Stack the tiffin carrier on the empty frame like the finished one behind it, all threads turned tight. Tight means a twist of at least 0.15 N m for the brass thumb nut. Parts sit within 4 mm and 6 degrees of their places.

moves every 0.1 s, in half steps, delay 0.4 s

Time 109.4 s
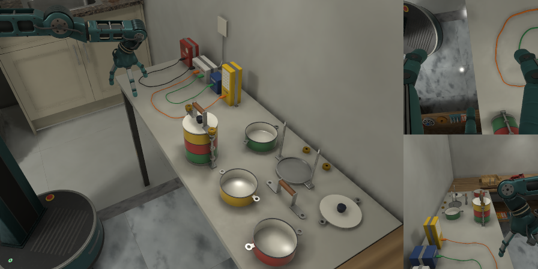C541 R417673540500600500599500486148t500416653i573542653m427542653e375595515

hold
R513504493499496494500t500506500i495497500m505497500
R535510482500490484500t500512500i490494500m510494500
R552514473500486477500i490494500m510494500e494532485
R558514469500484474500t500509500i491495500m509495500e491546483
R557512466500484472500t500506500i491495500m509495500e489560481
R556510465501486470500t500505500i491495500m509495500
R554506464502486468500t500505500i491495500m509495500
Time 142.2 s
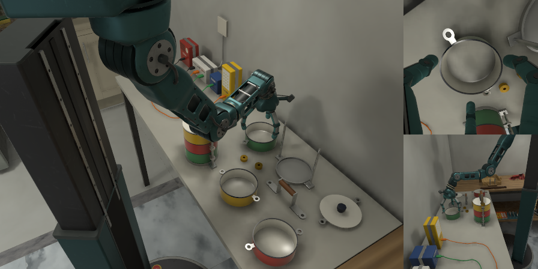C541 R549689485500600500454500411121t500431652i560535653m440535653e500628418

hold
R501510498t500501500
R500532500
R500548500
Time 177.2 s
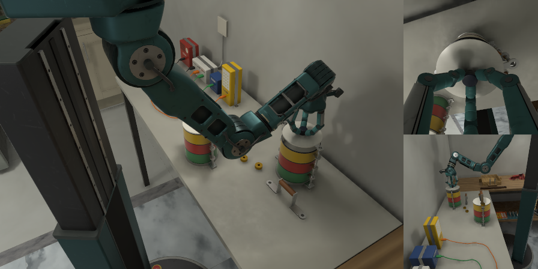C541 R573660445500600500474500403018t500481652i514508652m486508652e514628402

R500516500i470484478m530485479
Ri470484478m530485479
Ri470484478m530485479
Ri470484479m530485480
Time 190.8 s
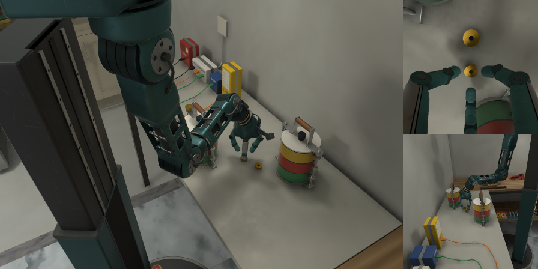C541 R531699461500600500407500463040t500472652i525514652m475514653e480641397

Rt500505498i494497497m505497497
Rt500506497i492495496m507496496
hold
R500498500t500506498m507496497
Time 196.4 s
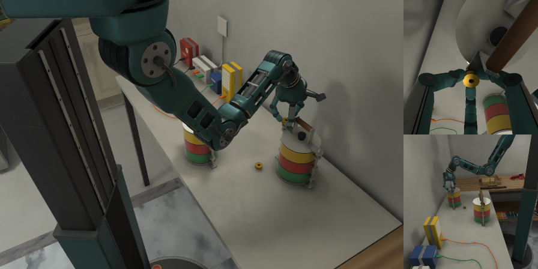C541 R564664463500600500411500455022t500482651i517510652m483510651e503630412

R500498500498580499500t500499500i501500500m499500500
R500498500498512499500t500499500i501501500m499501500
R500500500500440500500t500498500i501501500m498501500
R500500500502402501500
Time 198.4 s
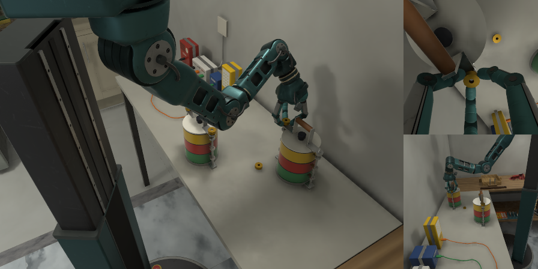C541 R564664462500600500414501551025t500481651i519511652m482511652e507622423

R500500500500398500500t500503499i494497498m506497498
R503500500500440500500t500508497i489494495m510494495
R501502498502492501500t500508497i489494495m510494495
R500500500502548501500i491495496
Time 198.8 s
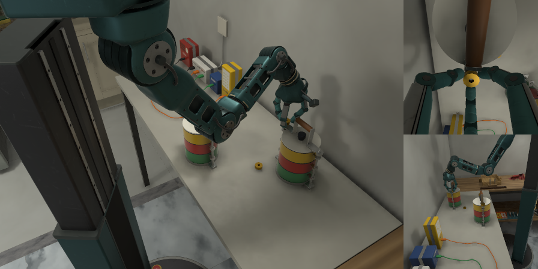C541 R564664463500600500401500483028t500478652i520512652m481511652e504628416

R500500500500590500500
R500500500498608499500
R500500500498610499500t500504498i493496497m507496496
R500500500500602500500t500501499i498499499m503499499
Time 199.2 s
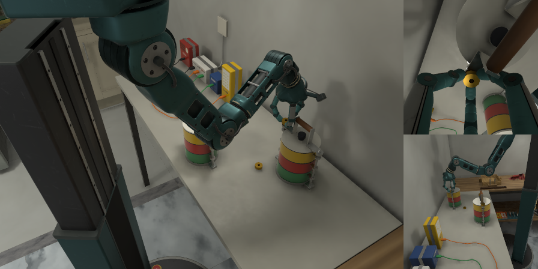C541 R564664463500600500411500455022t500481651i517510651m483510652e503630412

R500500500500580500500t500499500i501500500m499500500
R500500500498512499500t500499500i501501500m499501500
R499500502500440500500t500498500i501501500m498501500
R499500502500402500500
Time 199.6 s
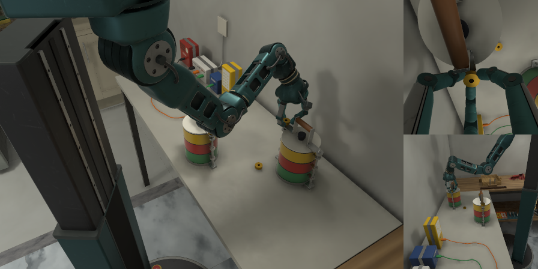C541 R564664462500600500407500538023t500481651i518510651m483510652e506624421

R501498498500392500500t500501501i501501501m501499501
R501500498500394500500t500500501i499499500m501499500
R501500498501406498500t500503499i494497498m506497498
R501500498501442498500t500507497i489494495m510494495
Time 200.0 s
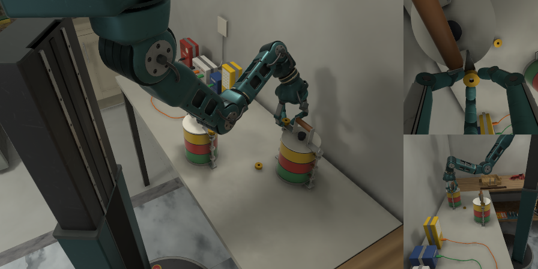C541 R564664463500600500403500523026t500479651i519511652m482511652e505624421

R501500498t500508497i489494495m511494495
hold
Rt500503499i494496498m507496497
hold
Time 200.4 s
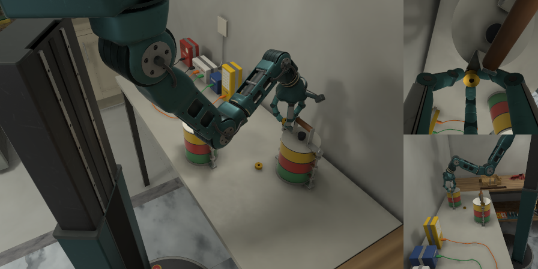C541 R564664463501600500411500454024t500480652i518510652m483510652e503629413

hold
hold
R502500497
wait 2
R501500498500544500500t500505498i491495496m510495496
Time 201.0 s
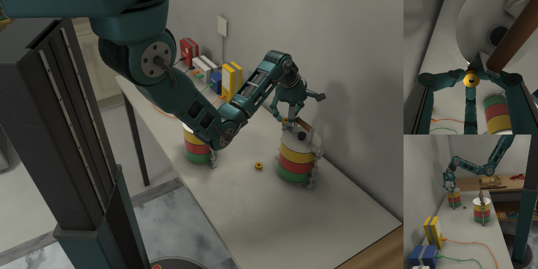C541 R564664463501600500413501451022t500481651i517510652m483510652e503630412

R501500498500590500500t500506498i490495495m511494495
R501500498500608500500m511494495
R501500498500608500500t500504498i493496497m508496496
R501500498500602500500t500501499i498499499m503499499
R501498498498580499500t500499500i501500500m499500500
R501498498498510499500t500498500i501501500m499501500
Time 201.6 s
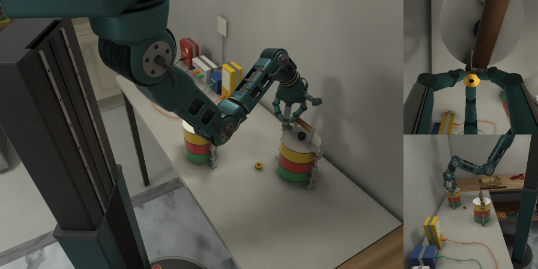C541 R564664463500600500400500490022t500481651i517510652m483510652e503629414

R500500500500440500500t500498500i501501500m498501500
R498500499502402501500t500498500
R498500499500392500500t500501501i501500500m500500501
R501500498500388500500t500500501i498499499m503499499
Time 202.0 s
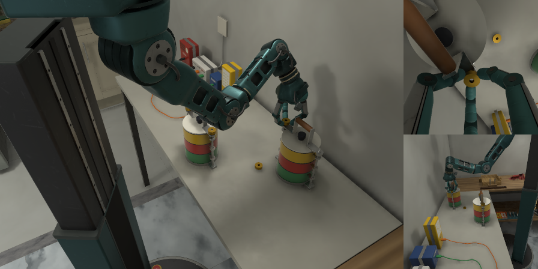C541 R564664462500600500411501546025t500480651i519511652m482510652e506623422

R503500500500398500500t500503499i494497498m507496497
R503500500501440498500t500507497i490494496m511494495
R501500498500492500500t500507497i490494496m511493495
R500500497500548500500
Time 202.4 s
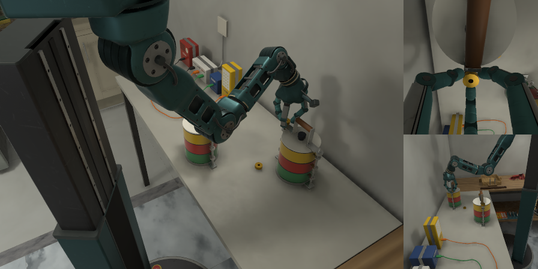C541 R564664462500600499404500473027t500479652i519511652m481511653e503629414

R500500497500590500500t500503499i493496497m509495496
R500500500500608500500t500502499i495497498m508495497
R500500500500610500500m506496497
R500500500500600500500t500501499i498499499m502499499
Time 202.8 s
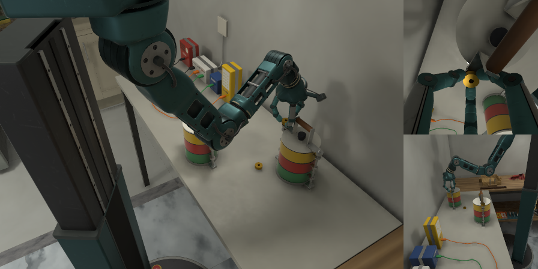C541 R564664462500600500411500454022t500482651i517510651m482510652e503630412

R500500500498580499500t500499500i500500499m499500500
R502500501498512499500t500499500i501500500m499501500
R500500500500440500500t500498500i501501500m498501500
R498500499502402501500
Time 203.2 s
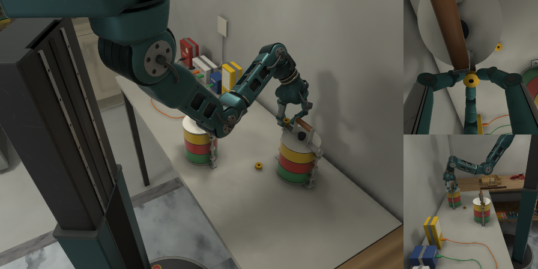C541 R564664462500600500404500529023t500481651i517510651m482510652e505626419

R501498498500392500500t500500501i502501501m502499500
R501498498500390500500t500500501i499500500m503498499
R503500500500398500500t500503499i495497498m507496497
R503500500501438498500t500507497i490494496m510494495
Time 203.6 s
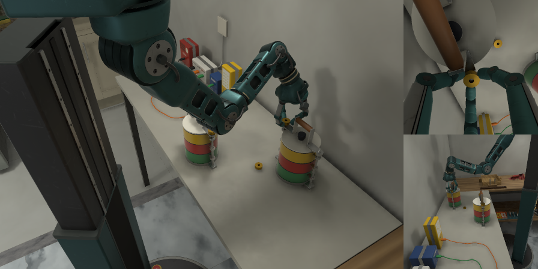C541 R564664462500600500401500513027t500479651i519511652m480511652e504626418

R501500498501492498500t500507497i490494496m511494495
R501500498502550501500
R501500498502590501500
R500500500500606500500
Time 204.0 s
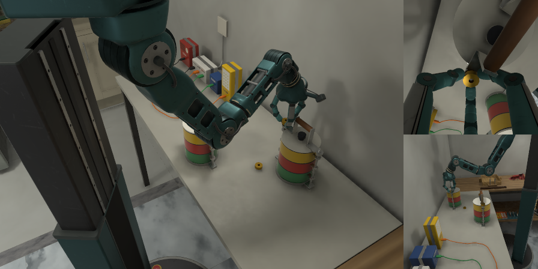C541 R564664463500600499414500449024t500481651i518510651m482510652e503630412

R500500500498610499500t500504498i494497497m508496496
R502500501498602499500t500501499i498499499m503499499
R503500500498580499500t500499500i501500500m499500500
R503500500500510500500t500499500m499501500
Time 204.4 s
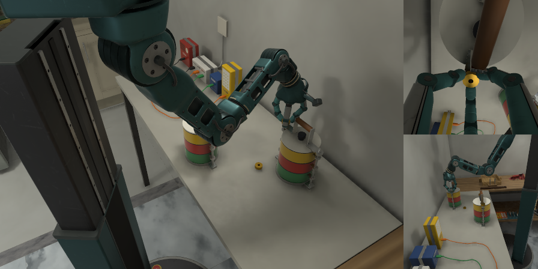C541 R564664462500600500401500490022t500481651i517510651m482510652e503629414

R500500500500440500500t500498500i501500500m499501500
R498500499502402501500t500499500
R501500498502392501500t500500502i501501501m501499501
R501500498500390500500t500498501i499500500m501499500
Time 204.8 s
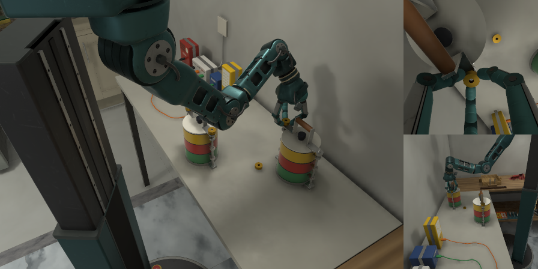C541 R564664462500600500414500551025t500481651i519511652m481511652e507622423

R500500500500398500500t500502499i495497498m505497498
R500500500501440498500t500505497i490494496m510494495
R501500498501492498500t500507497i490494495m510494495
R501500498500548500500t500503499i494496497m507496497
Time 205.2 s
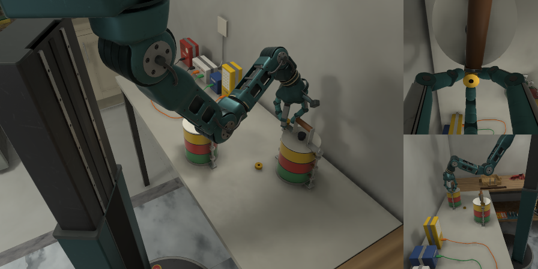C541 R564664462500600500402499483027t500479652i520511652m480511653e504628416

R500500500500588500500t500501499i496498498m506497497
R500500500500608500500t500502499
R502500501500610500500
R502498501500602500500t500501500i498499499m502499499
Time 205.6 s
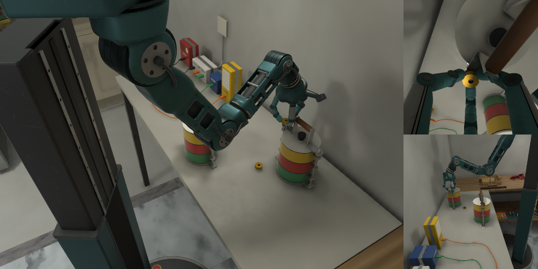C541 R564664462500600500408500462022t500481651i516509651m482510652e503629413

R502498501498580499500t500499500i500500499m499500500
R502498501498512499500i501500500m499501500
R502500501500440500500t500499500
R500500500502402501500
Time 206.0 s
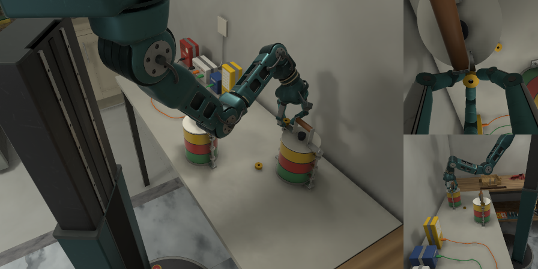C541 R564664462500600500404500529023t500481650i517510651m482510651e505626419

R500500497502392501500t500499502i502501501m500500501
R500500497500396500500t500501502m502499501
R500500500501408498500m499501501
R502500501501442498500t500500499i498499499m502499499
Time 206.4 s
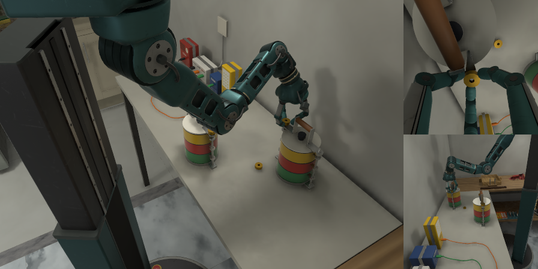C541 R564664463500600500401500513026t500480651i519511651m481511651e504626418

R501500498500478500500t500503498i493496498m506497497
R500500500t500505497i490494496m509495495
Rt500503499i496497499m505497498
R501498498500508500500
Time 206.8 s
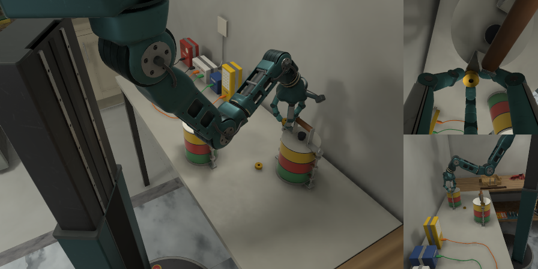C541 R564664462501600500412500452027t500480652i520512652m481511653e503630412

R501498498500546500500i497498498m505497498
R498500499500586500500t500503499i496498498m506496497
R499500502500606500500m507496497
R500500503500608500500m506497498
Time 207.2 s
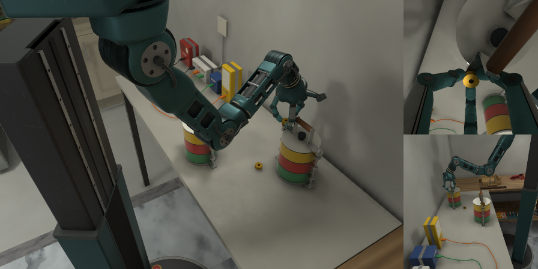C541 R564664462500600500412500452023t500480651i517510651m482511652e503630412

R502500501500600500500t500501500i499499500m502499500
R502498501498578499500t500499500i501500500m499501500
R502500501498512499500t500498500m498501500
R499500502500442500500i501500500
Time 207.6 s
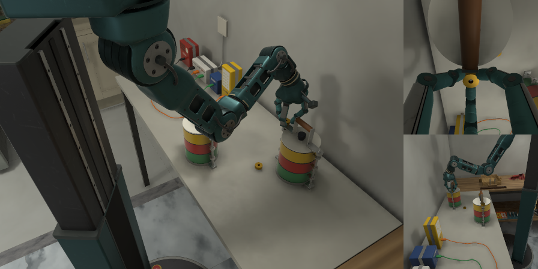C541 R564664462499600500401499510023t500481651i517510651m482510652e504627417

R498500499502402501500
R500500497500392500500t500501501i502501501m502499500
R501500498500390500500t500503501m504498500
R500500500500398500500
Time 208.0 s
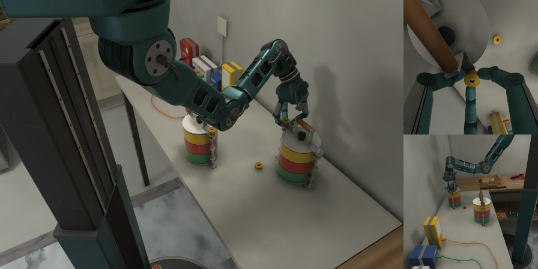C541 R564664462500600500408500540026t500479651i519511652m481511652e506623422

R502500501501440498500t500501499i497498499m502499499
R498502499502492501500t500504498i492495497m506496497
R498502496500550503500t500507496i488493494m510494494
R500502497499590502500t500504498i494496497m506496497
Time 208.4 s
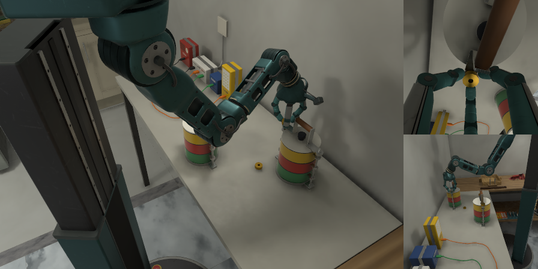C541 R564664462500600499407500464026t500480653i520512652m482511652e503629414

R498500499498606499500m506496497
R498500499498608499500i496498499m505497498
R500500500500602500500t500501499i498499499m502499499
R500498500500580500500t500499500i501500500m499500500
